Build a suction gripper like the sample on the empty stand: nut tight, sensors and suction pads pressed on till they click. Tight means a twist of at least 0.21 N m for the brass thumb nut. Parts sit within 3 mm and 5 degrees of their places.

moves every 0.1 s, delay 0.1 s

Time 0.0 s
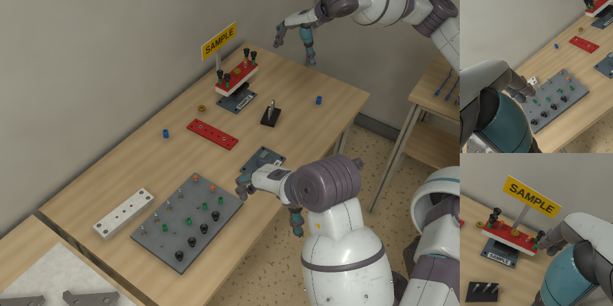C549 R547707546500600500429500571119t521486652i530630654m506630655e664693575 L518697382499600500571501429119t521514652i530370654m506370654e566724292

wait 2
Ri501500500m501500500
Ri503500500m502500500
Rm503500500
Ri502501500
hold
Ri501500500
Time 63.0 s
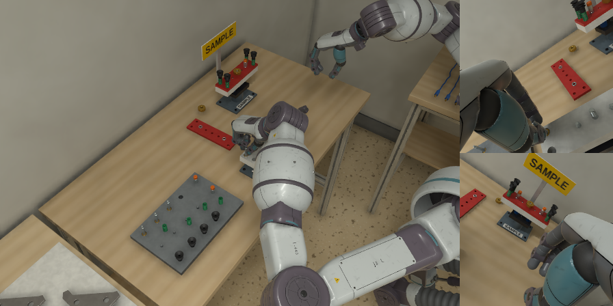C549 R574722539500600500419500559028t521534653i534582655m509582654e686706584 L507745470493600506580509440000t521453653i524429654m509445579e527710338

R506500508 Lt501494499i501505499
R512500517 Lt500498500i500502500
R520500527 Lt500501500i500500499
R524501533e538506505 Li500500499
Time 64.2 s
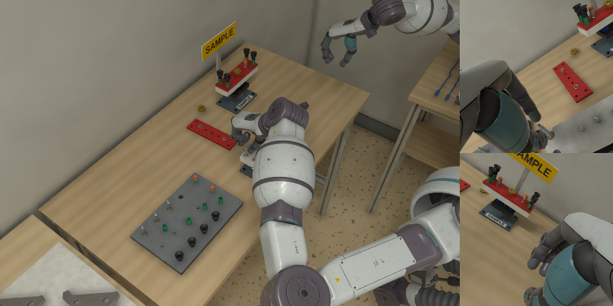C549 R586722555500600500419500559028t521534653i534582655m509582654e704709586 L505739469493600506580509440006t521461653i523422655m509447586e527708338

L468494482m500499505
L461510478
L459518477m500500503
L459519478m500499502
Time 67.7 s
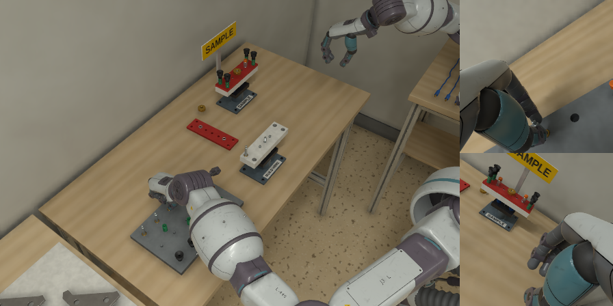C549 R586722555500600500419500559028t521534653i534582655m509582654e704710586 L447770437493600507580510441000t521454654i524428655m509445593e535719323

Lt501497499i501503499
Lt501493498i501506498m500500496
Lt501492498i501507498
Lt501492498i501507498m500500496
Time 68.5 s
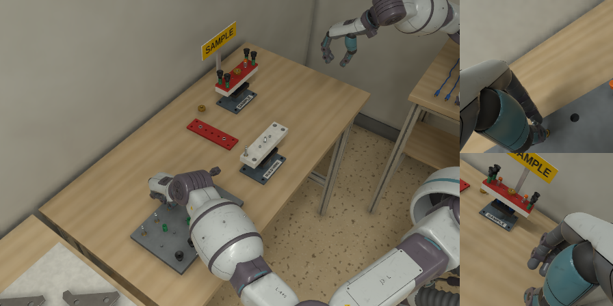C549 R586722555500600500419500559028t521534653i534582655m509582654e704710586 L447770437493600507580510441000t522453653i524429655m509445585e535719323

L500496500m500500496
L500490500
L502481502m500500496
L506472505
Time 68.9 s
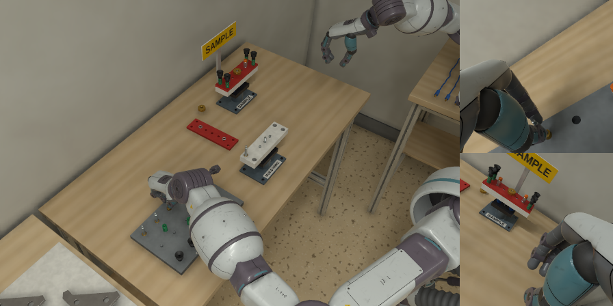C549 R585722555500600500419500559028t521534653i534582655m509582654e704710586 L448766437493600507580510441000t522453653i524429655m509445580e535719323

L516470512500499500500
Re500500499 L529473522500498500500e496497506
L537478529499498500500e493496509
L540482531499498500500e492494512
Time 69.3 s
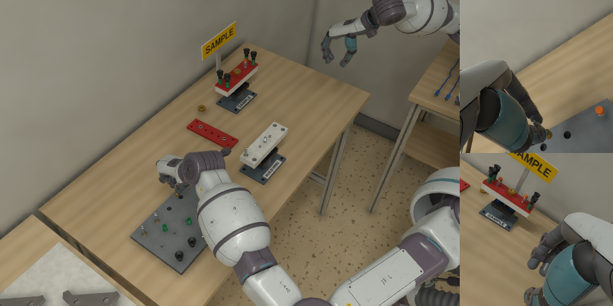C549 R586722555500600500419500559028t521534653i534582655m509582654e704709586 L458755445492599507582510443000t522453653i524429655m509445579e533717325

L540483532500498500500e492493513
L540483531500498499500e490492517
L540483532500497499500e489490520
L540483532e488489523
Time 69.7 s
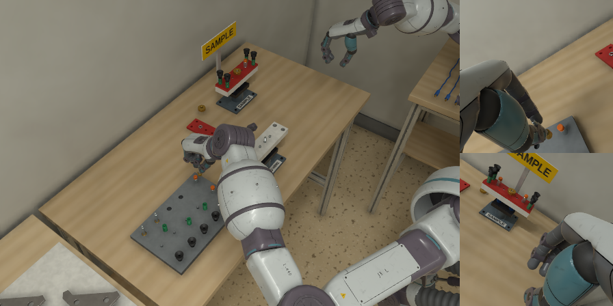C549 R585722555500600500419500559028t521534653i534582655m509582654e704709586 L476747459492599507584510446000t522453653i524429655m509445579e529713332

L540484532499498500500
L540483532499498500500
L541484532500498499500
L541483532500498499500e488485531
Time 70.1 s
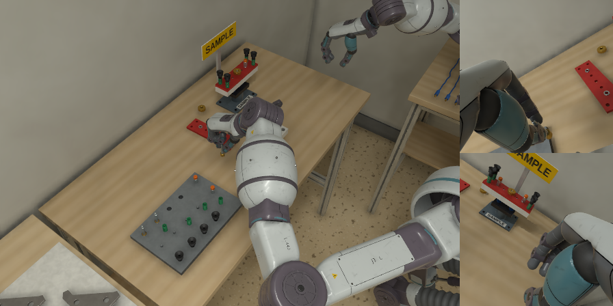C549 R585722555500600500419500559028t521534653i534582655m509582654e704709586 L493740473492600506585510449000t522453653i524429655m509445579e524707343

L541483531500498500500e489483535
L541484532500498500500e489483538
L540483532500498500500
L540484532499498499500
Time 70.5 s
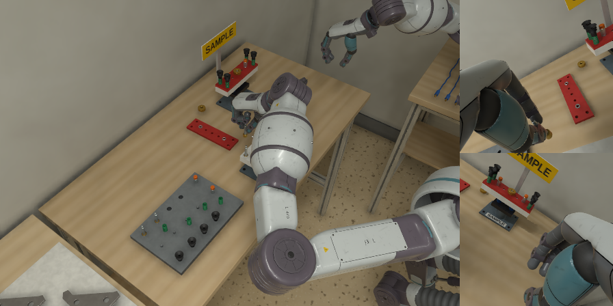C549 R585722555500600500419500559028t521534653i534582655m509582654e704709586 L510733487492599506587510452000t522453653i524429655m509445579e520700359

L541484532499497499500e494477544
L541486532e496480547
L535499528500498500500e497487541
R500499500 L526519520e497498530
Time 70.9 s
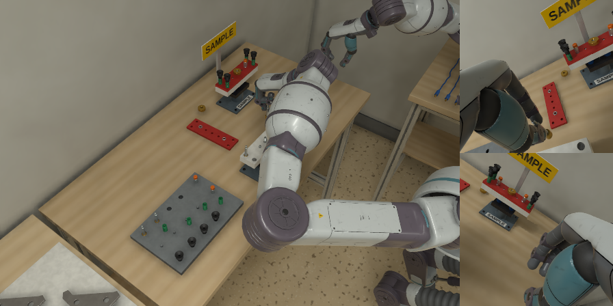C549 R586722555500600500419500559028t521534653i534582655m509582654e704709586 L527728500492600505589509455000t522453653i524429655m509445579e518691378

L515531511e497507518
L505530504500500500500e497510507
L500520501
L500509500
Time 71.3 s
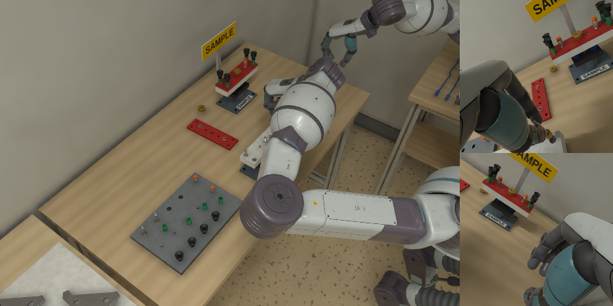C549 R585722555500600500419500559028t521534653i534582655m509582654e704709586 L531740503492600505589509455000t522453653i524429655m509445579e517694383

hold
hold
hold
hold
L500502499501500501500
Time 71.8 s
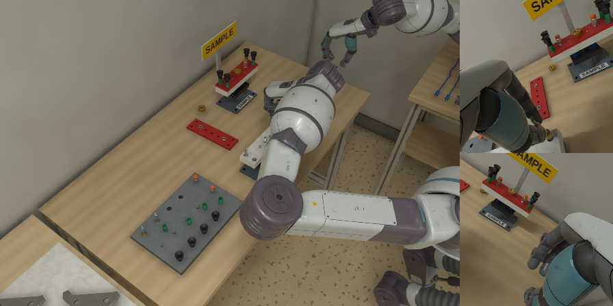C549 R586722555500600500419500559028t521534653i534582655m509582654e704709586 L531740503492600505589509455000t522453653i524429655m509445579e517694382

L501503498502500501500
L500503498
hold
L500502500
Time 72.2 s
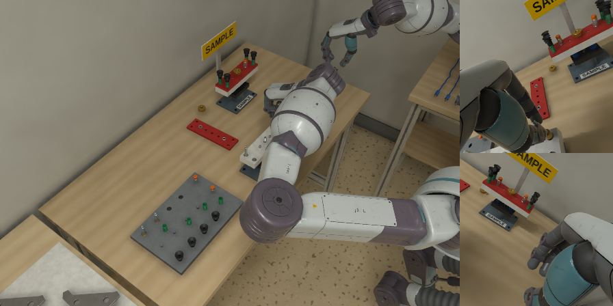C549 R586722555500600500419500559028t521534653i534582655m509582654e704709586 L531741503491599507589511456000t522453653i524429655m509445579e516695381

L500502500
L500503500
L500503500
hold
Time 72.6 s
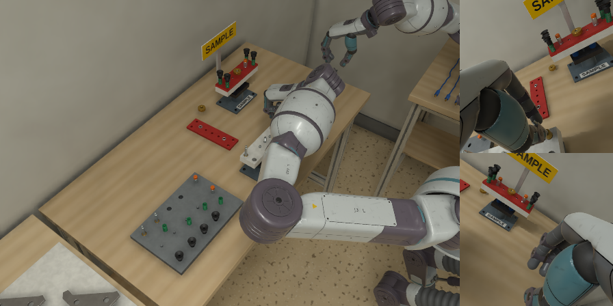C549 R586722555500600500419500559028t521534653i534582655m509582654e704709586 L531742503492599507589511455000t522453653i524429655m509445579e516696381

hold
hold
L501501500500500501500
L501502500
L500503500
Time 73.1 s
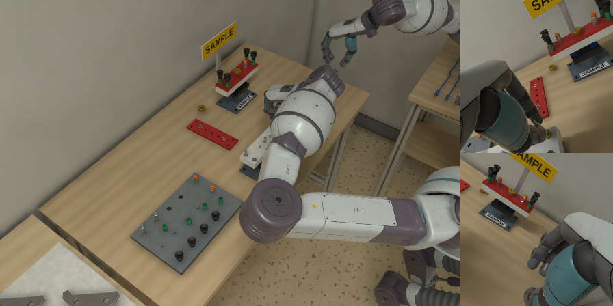C549 R586722555500600500419500559028t521534653i534582655m509582654e704709586 L531743503491599507589511455000t522453653i524429655m509445579e516696381

L500504500
L500504500
L500504500
L500503500
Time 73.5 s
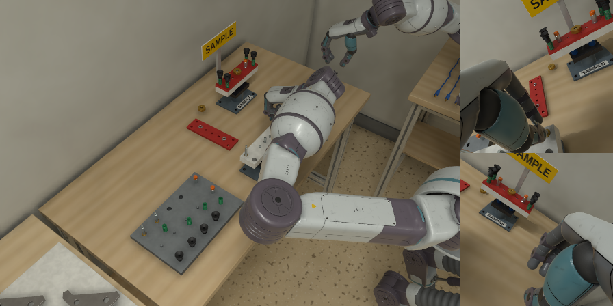C549 R586722555500600500419500559028t521534653i534582655m509582654e704709586 L531745503491599507589511455000t522453653i524429655m509445579e516696381

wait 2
Lt500497499i500504499
Lt500501500i500501500
Li500499500
hold
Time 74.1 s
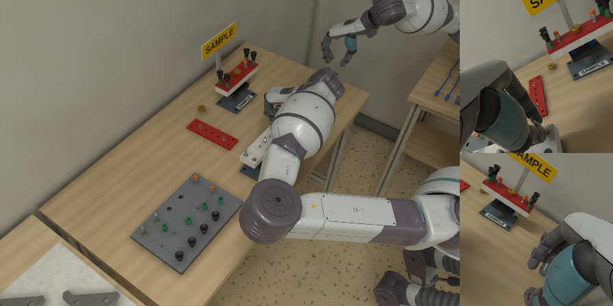C549 R586722555500600500419500559028t521534653i534582655m509582654e704709586 L531745503491599507589511455000t521454653i524428655m509445579e516696381

Lt500501500i500499500
Li500499500
Lt500506500i499495500m500500501
Lt500507500i499494500m500502504
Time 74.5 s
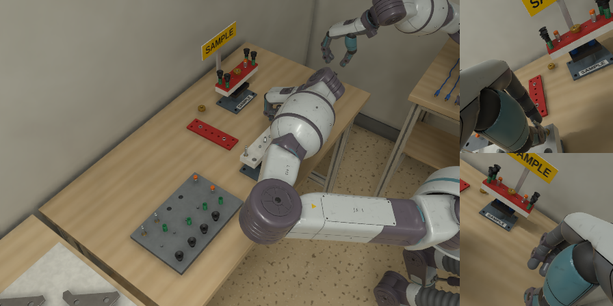C549 R586722555500600500419500559028t521534653i534582655m509582654e704709586 L531745503491599507589511455000t521455653i524427655m509445579e516696381

Li499496500m500501509
Lm500501506
hold
Lm500500503
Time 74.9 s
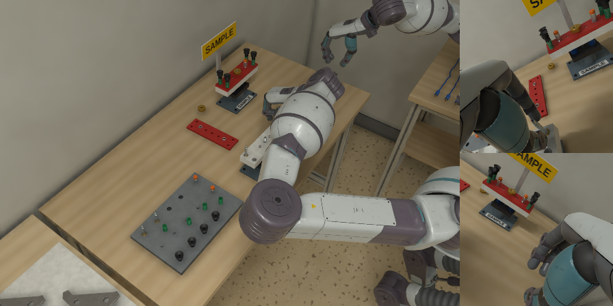C549 R586722555500600500419500559028t521534653i534582655m509582654e704709586 L531745503491599507589511455007t521462653i523422655m509447586e516696381

hold
Lm500500503
Lm500500503
hold
Lm500499502
Lm500499502
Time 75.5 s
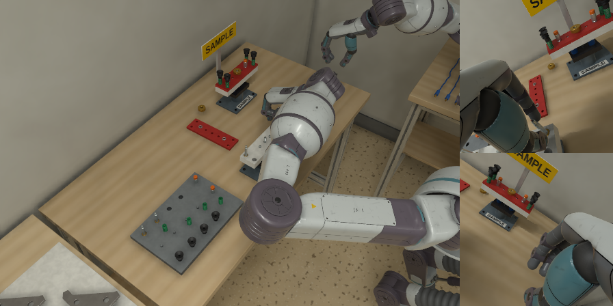C549 R586722555500600500419500559028t521534653i534582655m509582654e704709586 L531745503491599507589511455007t521462653i523422655m509447591e516696381

L500494500
L500485500
L493477497500502500500e502496493
L481475491500505500500e503500480
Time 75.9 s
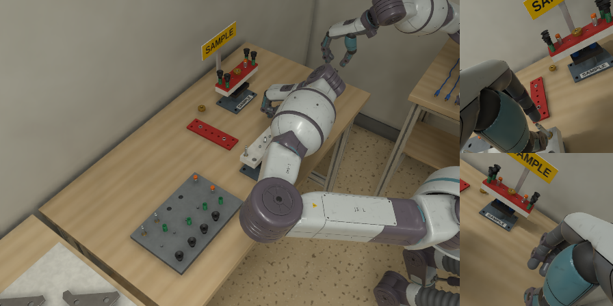C549 R586722555500600500419500559028t521534653i534582655m509582654e704709586 L530739503491599507588511454008t521462653i523422655m509446593e517695380

L467484484500507500500e503508465
L457497479500510500500e504516455
L453509477500511499500e505522454
L452512477500512500500
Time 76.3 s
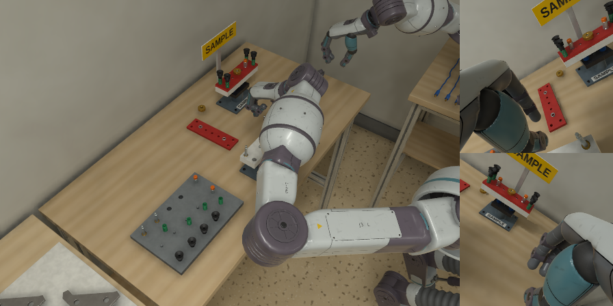C549 R585722555500600500419500559028t521534653i534582655m509582654e704709586 L514737494492599507581511443008t521462653i523422655m509446593e518700364

L452513478500512500500
L452512478500512500500
L452512477501512500500e509518468
L452512477501512500500e508518474
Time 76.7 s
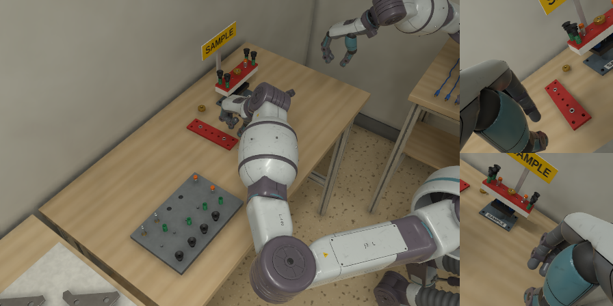C549 R586722555500600500419500559028t521534653i534582655m509582654e704709586 L493742485493599508570511429008t521462653i523422655m509446593e522707349

L452513475500512499500
L455511473500512500500
L459511468501511500500
L463512464500511500500
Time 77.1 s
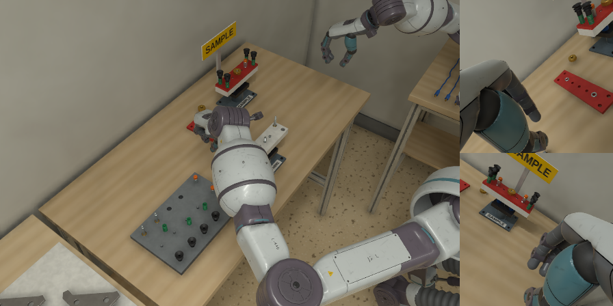C549 R585722555500600500419500559028t521534653i534582655m509582654e704709586 L474747473495599509556511418008t521462653i523422655m509446593e526712340

L466512460500512500500
L468512459500512500500
L468512458500511500500
L469511458500511500500e505509488
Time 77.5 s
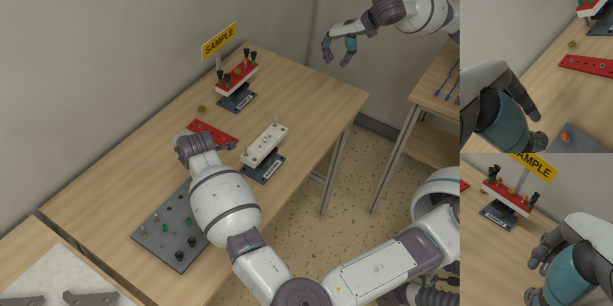C549 R586722555500600500419500559028t521534653i534582655m509582654e704709586 L460752455496599510541511409008t521462653i523422655m509446593e530715332

L469511458500512500500e504508492
L469512458499512500500e501504497
L469511459499512500500e500502501
L470511461499511500500e498502504
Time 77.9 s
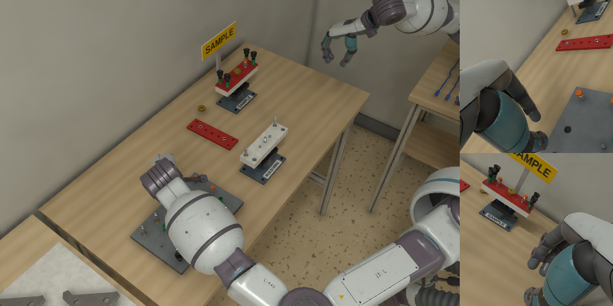C549 R586722555500600500419500559028t521534653i534582655m509582654e704710586 L447757437498599510524511404008t521462653i523422655m509446593e531717329

L475512468500509500500e497503507
L483513478499506500500
L491511488499503500500
L497505496
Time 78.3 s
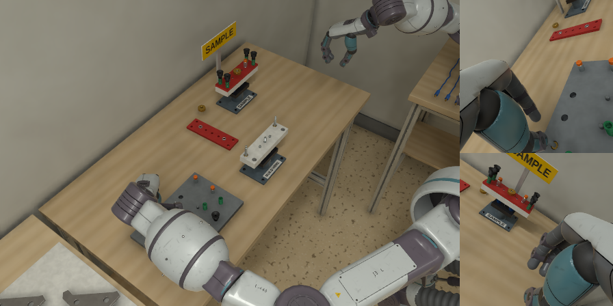C549 R585722555500600500419500559028t521534653i534582655m509582654e704709586 L439762426499599510515510402008t521462653i523422655m509446593e530718331

L500501500
hold
hold
hold
L499509499
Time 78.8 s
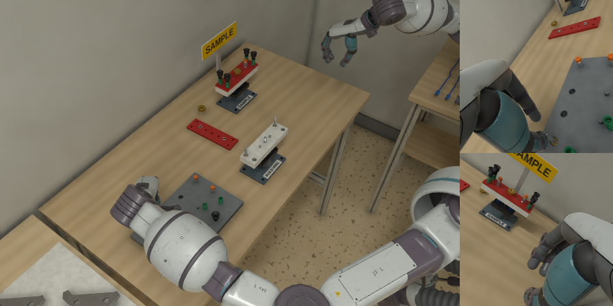C549 R586722555500600500419500559028t521534653i534582655m509582654e704709586 L439762426498600510515510402008t521462653i523422655m509446593e530718331

L499518499
L499520499499499500500
L500515500
L501509500500500500500
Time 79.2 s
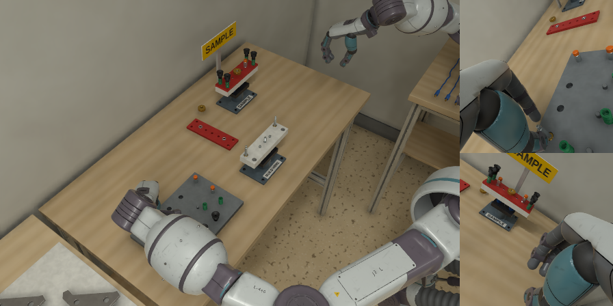C549 R585722555500600500419500559028t521534653i534582655m509582654e704709586 L438769426498600509516509402008t521462653i523422655m509446593e530720331

hold
L500500500
hold
Lt500498500i500503500
Lt500495500i501506500
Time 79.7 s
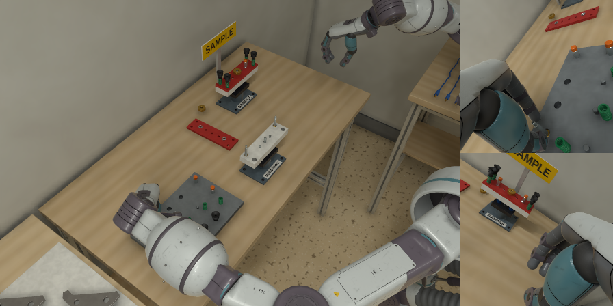C549 R586722555500600500419500559028t521534653i534582655m509582654e704709586 L439770426498600509516509402007t521461653i523423655m509446593e530720331

Li501506500
Lt500495500i501506500
Lt500496500i501506500
Lt500496500i500506500
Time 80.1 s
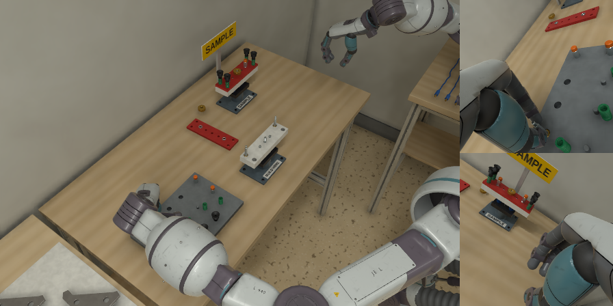C549 R586722555500600500419500559028t521534653i534582655m509582654e704709586 L439770426498600509516509402000t521456653i524430656m509446593e530720331

Lt500499499i500502499
Lt501496499i501505498m500500499
Lt501492497i501508496m500501496
hold
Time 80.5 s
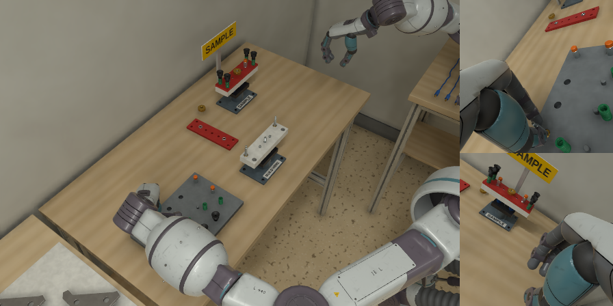C549 R586722555500600500419500559028t521534653i534582655m509582654e704709586 L439770426498600509516509402000t521455653i525432655m509446592e530720331

Lt501491497i501508497m500500496
Lt501492498m500500496
Lm500500496
Lm500500496
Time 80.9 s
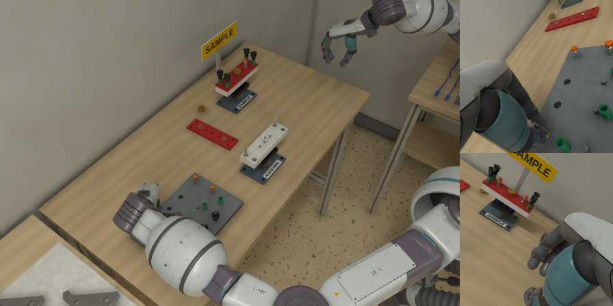C549 R586722555500600500419500559028t521534653i534582655m509582654e704709586 L439770426498600509516509402000t521455653i525431655m509446586e530720331

hold
L500499500m500500496
L500493500
L502486501m500499497
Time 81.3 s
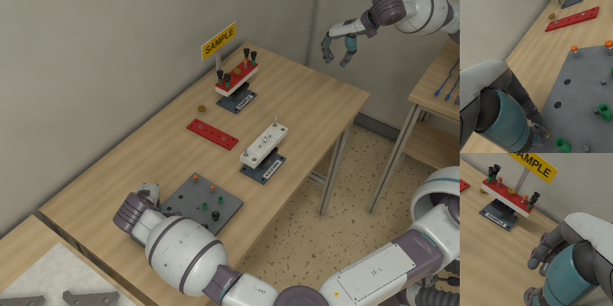C549 R585722555500600500419500559028t521534653i534582655m509582654e704709586 L438769426498600509516509402000t521455653i525431655m509446582e530719331

L510479505
L520475510500501500500
L531476516m500499498
L540479521500501500500
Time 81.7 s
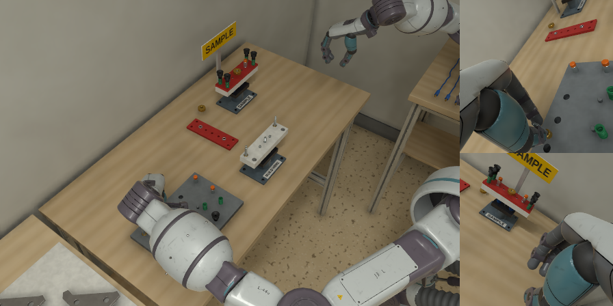C549 R586722555500600500419500559028t521534653i534582655m509582654e704709586 L447760430498600509515510402000t521455653i525431655m509445580e532718328

L545481524500502500500
L546482524500502499500
L545482524500502499500
L545482524500502499500
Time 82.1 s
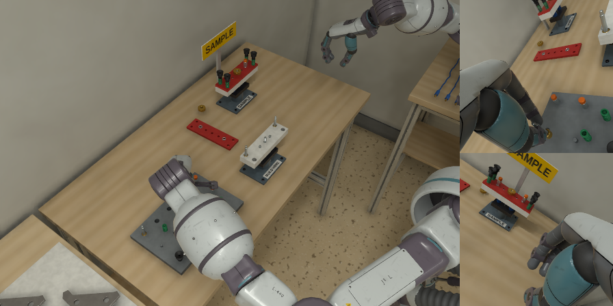C549 R586722555500600499419500559028t521534653i534582655m509582654e704709586 L466752441498600509512509401000t521455653i525431655m509444578e534717324

L545482524500502499500e500500498
L546482524500502499500e499500501
L545483524500502499500e497498502
L545481525501502499500e497496504
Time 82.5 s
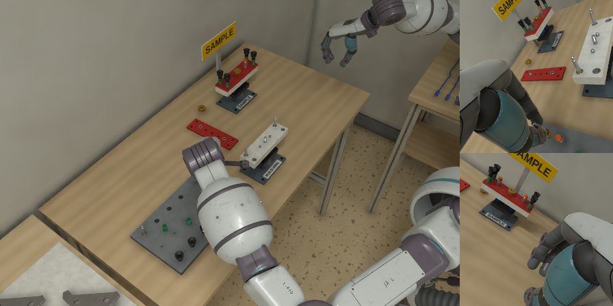C549 R585722555500600500419500559028t521534653i534582655m509582654e704709586 L486744451499600509510509401000t521455653i525431655m509444578e534717324

L545482524501502499500e496495506
L546483524500502499500e495495508
L545486524500502499500
L541492522
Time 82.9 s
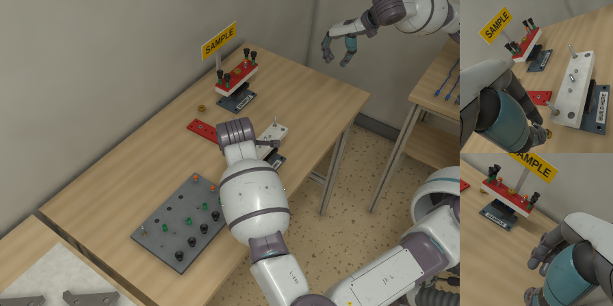C549 R586722555500600500419500559028t521534653i534582655m509582654e704709586 L506737462500600509507509401000t521455653i525431655m509444578e532714327

L526504515
L511516506
L502514501
hold
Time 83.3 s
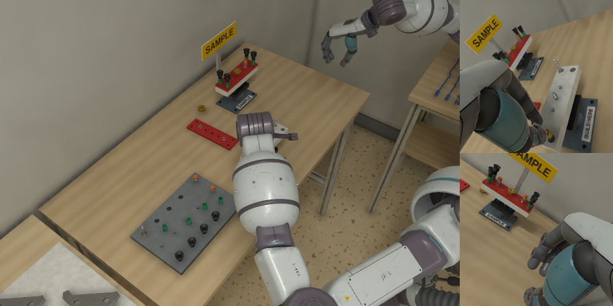C549 R586722555500600500419500559028t521534653i534582655m509582654e704709586 L513740466500600509507509401000t521455653i525431655m509444578e532714328

hold
L500500500500501500500
hold
hold
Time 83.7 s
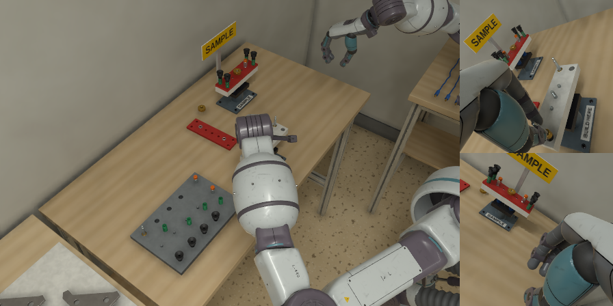C549 R586722555500600500419500559028t521534653i534582655m509582654e704709586 L513740466500600509506509401000t521455653i525431655m509444578e532714328

L500501500499500500500
L500501500498500501500
L499501501498500501500
L499502501497500501500
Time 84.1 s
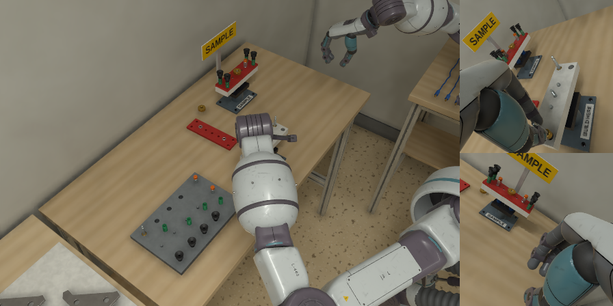C549 R586722555500600500419500559028t521534653i534582655m509582654e704709586 L513741466500600507506507400000t521455653i525431655m509444578e531714329

hold
hold
L501501500
L501502500
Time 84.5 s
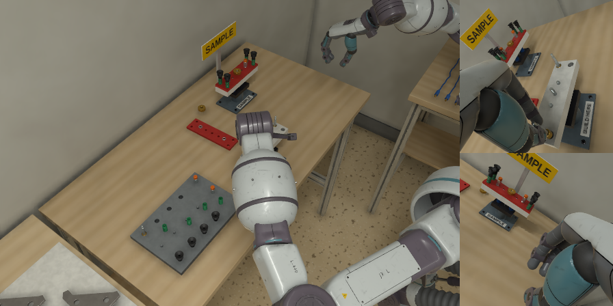C549 R586722555500600500419500559028t521534653i534582655m509582654e704709586 L512741466499600505506505400000t521455653i525431655m509444578e531713330

L500503500
L500503500
L500502500
hold
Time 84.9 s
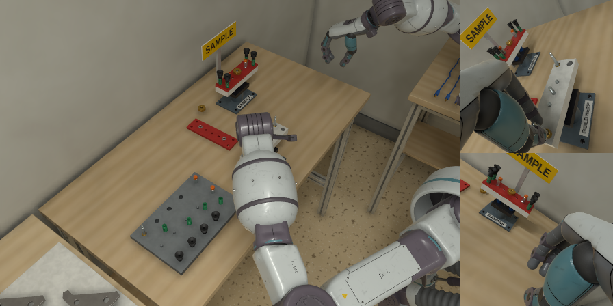C549 R586722555500600500419500559028t521534653i534582655m509582654e704709586 L512742466499600505506505400000t521455653i525431655m509444578e531713330

hold
L500501500
L500502500
L500503500
L500504500
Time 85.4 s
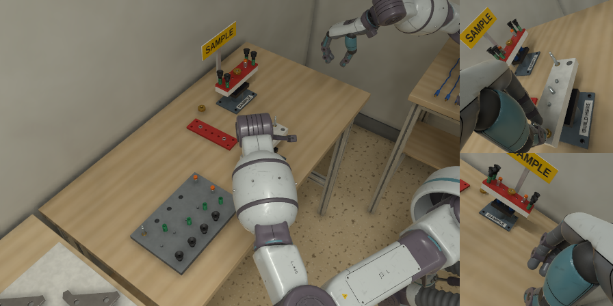C549 R586722555500600500419500559028t521534653i534582655m509582654e704709586 L512743466499600505506505400000t521455653i525431655m509444578e531714330

L500504500
L500504500
L500503500
hold
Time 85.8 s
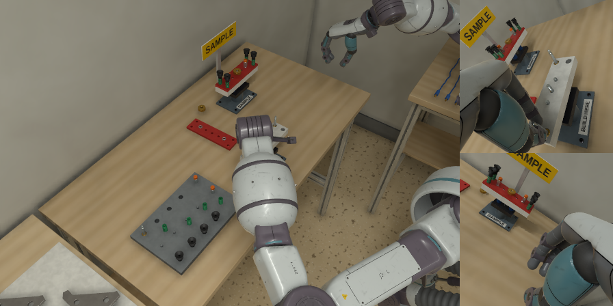C549 R586722555500600500419500559028t521534653i534582655m509582654e704709586 L513745466499600505506505400000t521455653i525431655m509444578e531714330

hold
Lt501496499i501504499
Lt500501500i500501500
Li500499500
Lt500501500
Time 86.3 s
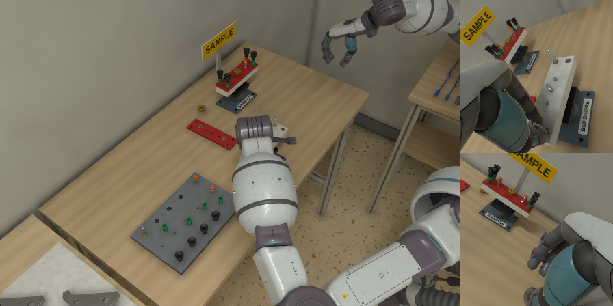C549 R586722555500600500419500559028t521534653i534582655m509582654e704709586 L513745466499600505506505400000t521456653i524430655m509444578e531714330

Lt500501500i500499500
Li500499500
Lt500505500i499494500m500500501
Lt500505500i499493500m500500502
Lm500501509
